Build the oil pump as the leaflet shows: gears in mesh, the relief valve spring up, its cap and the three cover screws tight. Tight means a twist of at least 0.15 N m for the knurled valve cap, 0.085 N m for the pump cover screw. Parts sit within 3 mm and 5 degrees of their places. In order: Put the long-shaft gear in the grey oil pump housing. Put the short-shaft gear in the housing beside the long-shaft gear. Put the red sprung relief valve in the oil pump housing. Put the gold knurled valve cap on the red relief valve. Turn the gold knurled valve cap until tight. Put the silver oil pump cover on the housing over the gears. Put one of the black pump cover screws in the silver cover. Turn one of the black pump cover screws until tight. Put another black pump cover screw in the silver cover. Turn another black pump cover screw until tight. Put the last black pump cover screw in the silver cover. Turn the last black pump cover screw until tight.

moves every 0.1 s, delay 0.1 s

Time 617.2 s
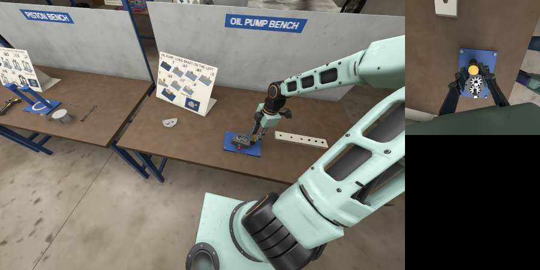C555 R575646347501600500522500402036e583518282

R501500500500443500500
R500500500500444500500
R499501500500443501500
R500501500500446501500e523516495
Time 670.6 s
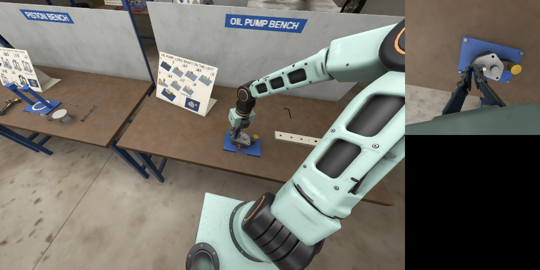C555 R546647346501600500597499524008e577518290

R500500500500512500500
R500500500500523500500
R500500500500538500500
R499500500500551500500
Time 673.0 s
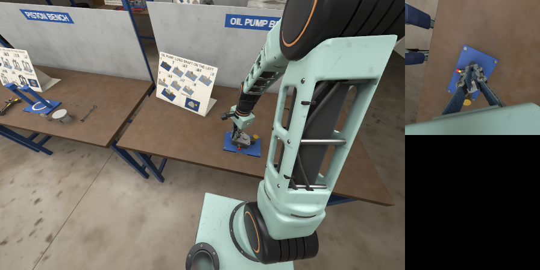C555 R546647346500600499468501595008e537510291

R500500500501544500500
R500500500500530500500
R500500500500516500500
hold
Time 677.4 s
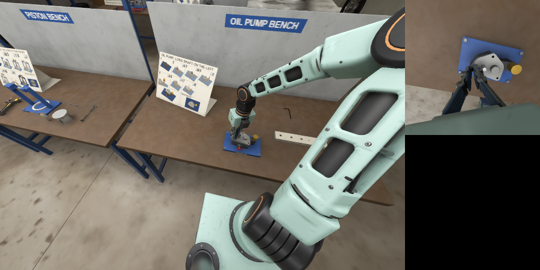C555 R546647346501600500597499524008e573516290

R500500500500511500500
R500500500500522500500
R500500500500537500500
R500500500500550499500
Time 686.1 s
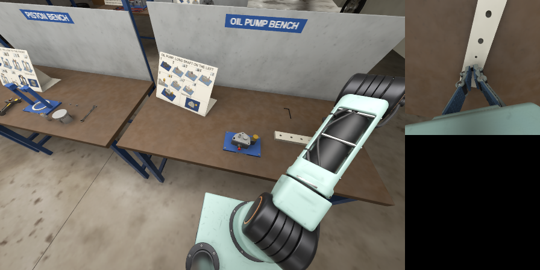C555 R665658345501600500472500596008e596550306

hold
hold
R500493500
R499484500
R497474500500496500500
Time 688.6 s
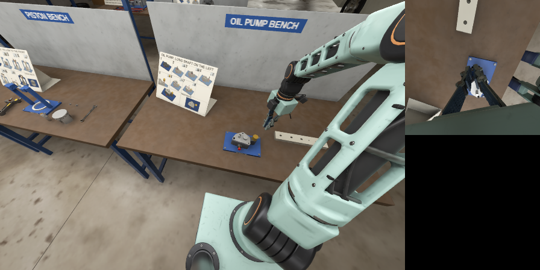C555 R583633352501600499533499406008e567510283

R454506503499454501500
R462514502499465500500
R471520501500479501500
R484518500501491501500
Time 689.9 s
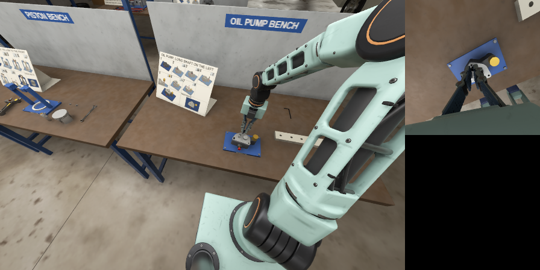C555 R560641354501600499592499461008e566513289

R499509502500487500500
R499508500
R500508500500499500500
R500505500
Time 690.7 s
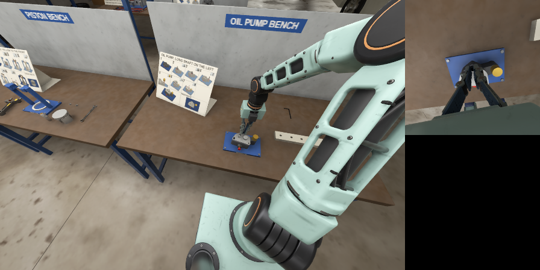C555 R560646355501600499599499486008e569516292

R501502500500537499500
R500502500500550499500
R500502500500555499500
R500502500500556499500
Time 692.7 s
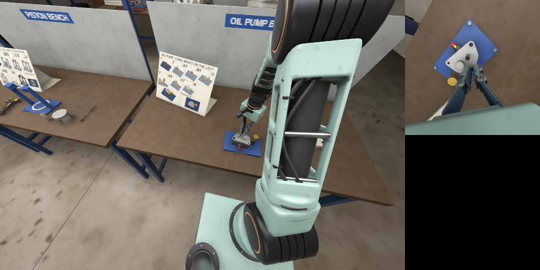C555 R560646354501600499431501572008e536514297

R500501500500556499500
R500501500500555499500
R500501500500555499500
R500501500501552499500
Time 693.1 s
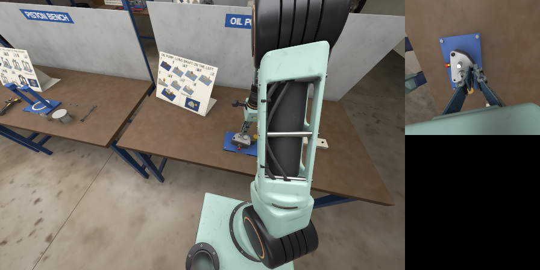C555 R560646354501600499509501600008e529516299

R500500500501542499500
R500500500500530500500
R500500500500515500500
hold
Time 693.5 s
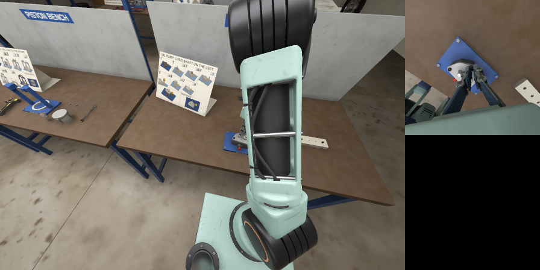C555 R560646354501600500574500567008e523518300

hold
R500500500500500500515
R500500500500500500506
hold
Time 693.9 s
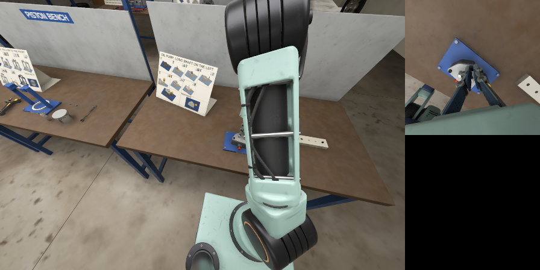C555 R560646354501600500577500564008e522518300

hold
R500500500500498500500
R500496500500491500500
R500492501500481500500
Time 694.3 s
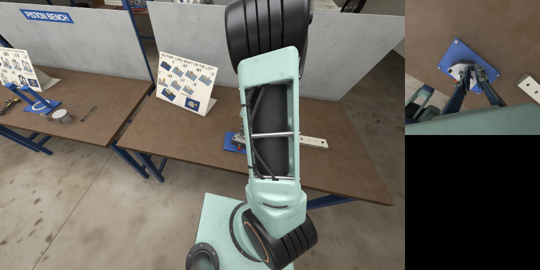C555 R560646354501600500576500565014e523518300

R500492501500464500500
R500495501500450500500
R500498501499443500500
R500500500499442501500
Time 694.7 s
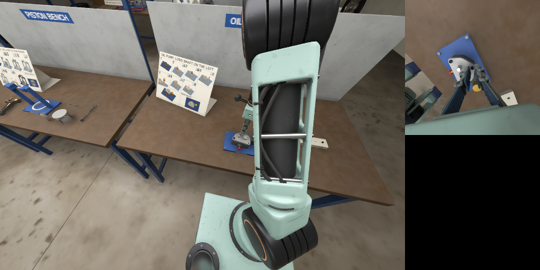C555 R560643355501600500535500594014e527515297

R500500500499442501500e515496498
R501500500500442500500
R500500500500441500500
R500500500500442501500
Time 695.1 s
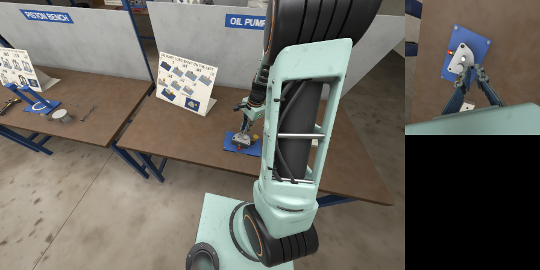C555 R560643355501600500450501586014e535513296

R500500500500443501500
R500500500500442500500
R500500500500442500500
R500500500499442500500
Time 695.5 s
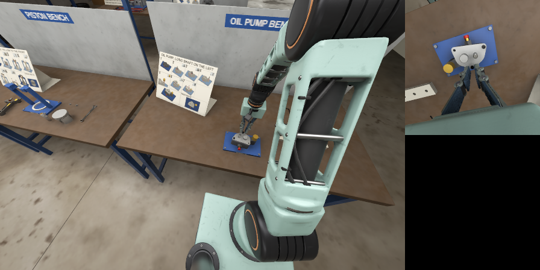C555 R560643355501600500401501516014e542512294

R500500500499442500500
R500500500500442500500
R500500500500443501500
R500500500500442501500
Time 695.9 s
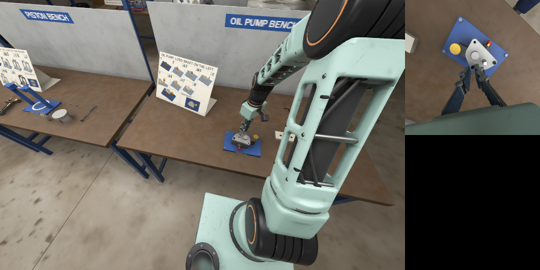C555 R560643355501600500425501433014e549512293

R500500500500442500500
R500500500500442500500
R500500500499442500500e513502499
R500500500499442500500
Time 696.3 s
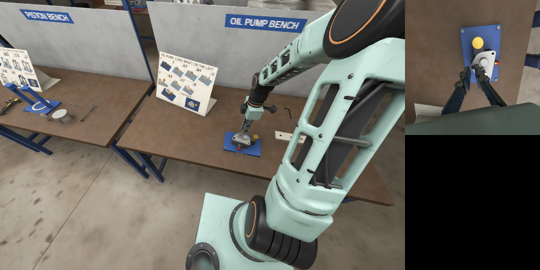C555 R560643355501600500504500400014e556512292

R500500500500442501500
R501501500500444501500
R501505499500456500500
R500509499500472500500
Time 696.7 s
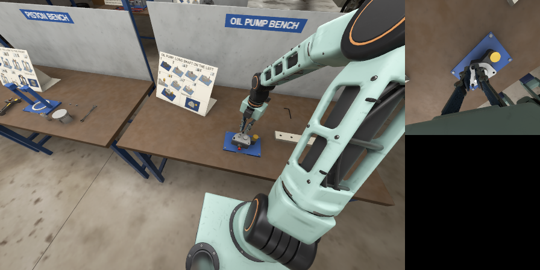C555 R560643355501600499580499440014e563513291

R499508499500484501500
R500504500500492501486
hold
hold
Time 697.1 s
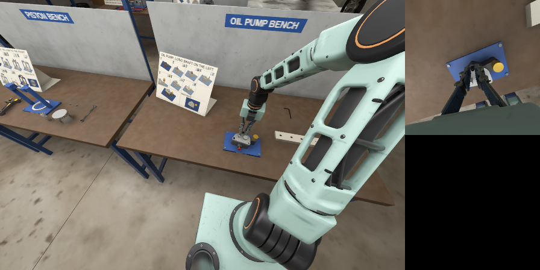C555 R560646355500600499594500466013e566515292

hold
hold
hold
R500500499500502500500
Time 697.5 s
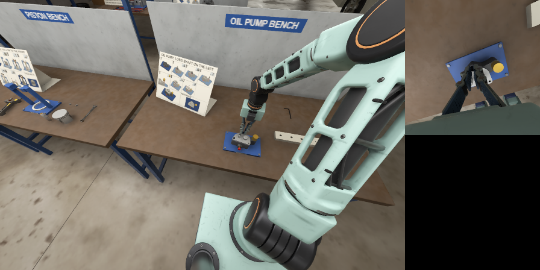C555 R560646355500600499594500466008e566515292

R500500499500511499500
R500500500500523499500
R500500500500538500500
R500500499500551500500
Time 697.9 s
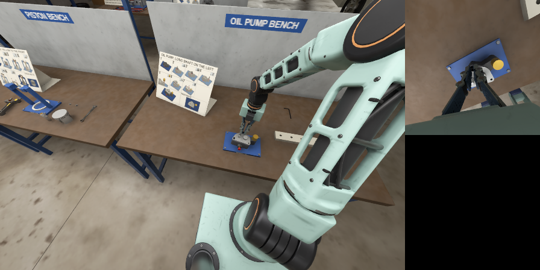C555 R560646355501600500586499450008e564515293

R500500500500557499500
R500500500500558499500e479497504
R500500500500558500500
R500500500500557500500
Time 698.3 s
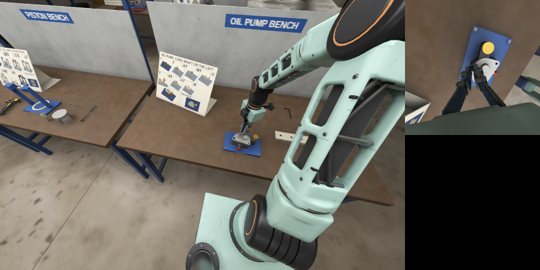C555 R560646355500600500522500402008e557513294

R500500500500558499500
R500500500500558499500
R500500500500558500500
R500500500500558500500
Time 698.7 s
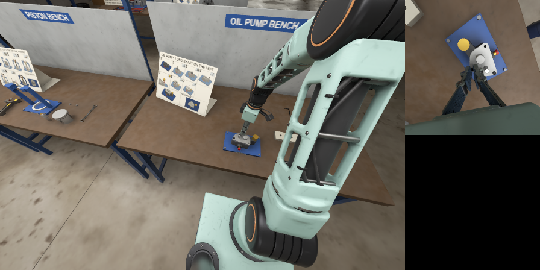C555 R560646354501600500439500421008e550513295

R500500501500557499500
R500500501500558499500
R500500501500558500500
R500500501500557500500
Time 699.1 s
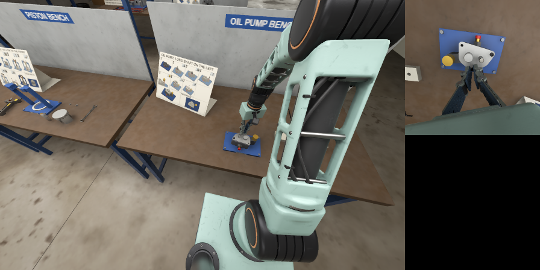C555 R560646354501600499400501497008e543513296

R500500501500558499500e479503503
R501500500500558499500
R501500500501557499500
R501500500501558499500
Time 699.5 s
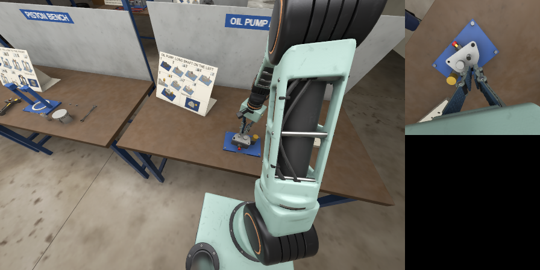C555 R560646354500600499434501575008e536514298

R501500500500558499500
R501500500500557499500
R501500500500557499500
R501500500500556499500
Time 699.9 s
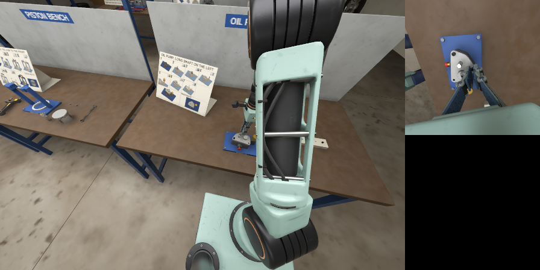C555 R560646354500600500515500599008e528516299

R501500500500544499500e480508504
R501500500500530499500
R501500500500516499500
hold
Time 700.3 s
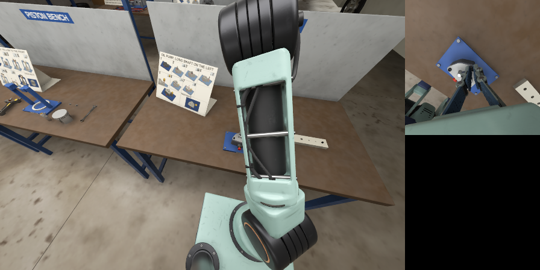C555 R560646354500600500571500571008e520519301

hold
R501500500500499500514
R501500500500499500506
hold
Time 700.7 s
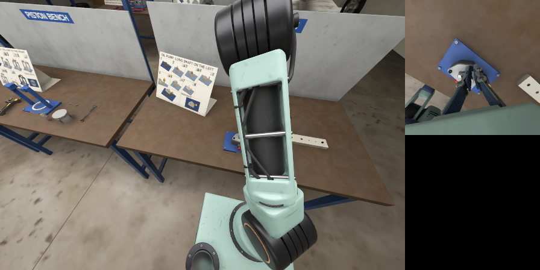C555 R560646355500600500577500564009e520519301

hold
R499500499500498499500
R499496500500491500500
R499491501500481500500
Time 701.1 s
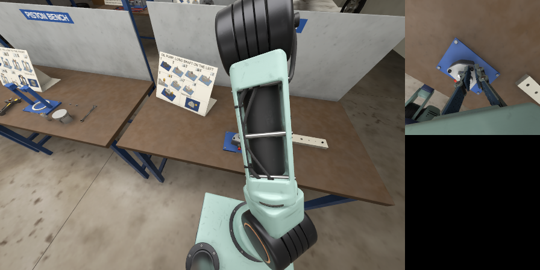C555 R560646354501600500576500565014e520519300

R500492501499464500500
R500496500499450500500
R500498500500443500500
R500499500500442501500
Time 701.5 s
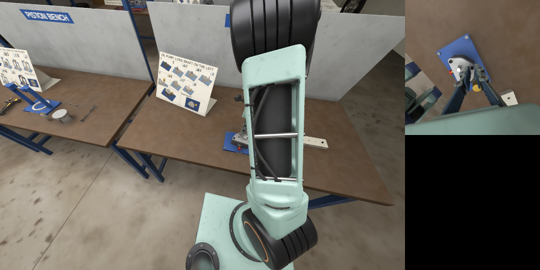C555 R560643355501600499535500594014e525516298

R500500500499442501500
R500500501499442500500
R500500501500442500500
R500500500500442501500
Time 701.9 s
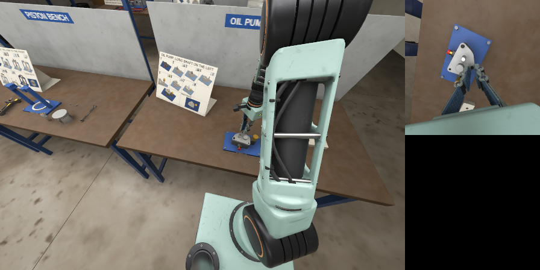C555 R560643355501600499449501586014e533514296

R500500499500442501500
R500499500500442500500
R500500500500442500500
R500501500499442500500
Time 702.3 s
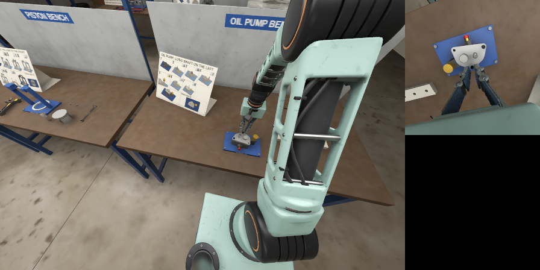C555 R560643355501600500401501516014e541512295

R501500500499442500500e513500499
R500500500500442501500
R500500500500442501500
R500500500500442500500
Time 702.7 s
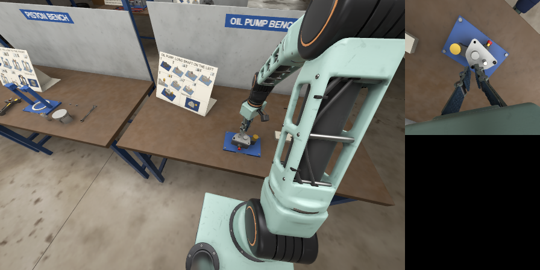C555 R560643355501600500425500434014e547512294

R500500500500442500500
R500500500500442500500
R500500500500443501500
R500500500499442501500e513502499
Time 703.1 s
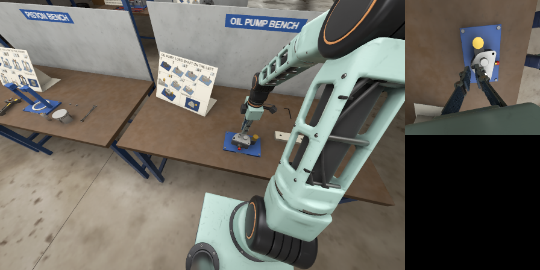C555 R560643355501600500505500400014e554512292

R500500500500442500500
R499501500500445500500
R501506499500457500500
R501510499500471500500
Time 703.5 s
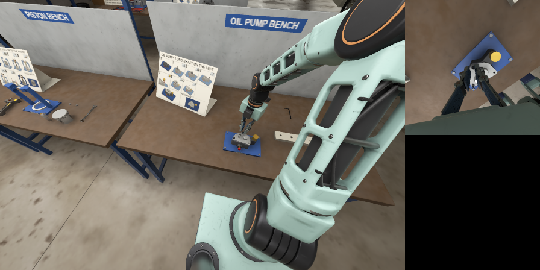C555 R560643355501600500579499439014e560513292

R500508499500484500500
R500503499500492500486
hold
hold
